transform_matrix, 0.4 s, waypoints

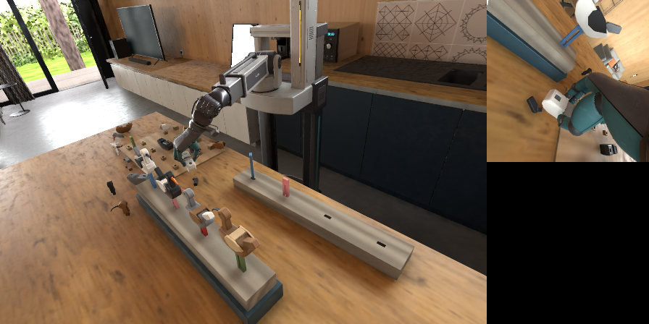R 688 119 1008, -7 -19 -98, 93 -38 1, 26, tips 15 28 122, 24 69 122, 7 68 123, -8 29 64, -16 31 56. Base. Camera 1155 899 1541, -59 -60 -54, -66 74 -11
matrix: 0.370 0.926 -0.070 0.688 0.906 -0.377 -0.194 0.119 -0.206 0.008 -0.979 1.008; gripper: 0.026; thumb: 0.015 0.028 0.122; index: 0.024 0.069 0.122; middle: 0.007 0.068 0.123; ring: -0.008 0.029 0.064; little: -0.016 0.031 0.056
base: 0.000 0.000 0.000

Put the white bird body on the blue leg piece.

matrix: 0.223 0.975 -0.017 0.638 0.969 -0.224 -0.108 0.242 -0.109 0.007 -0.994 1.068; gripper: 0.011; thumb: 0.015 0.039 0.119; index: 0.023 0.064 0.122; middle: 0.006 0.062 0.121; ring: -0.008 0.028 0.063; little: -0.016 0.031 0.057
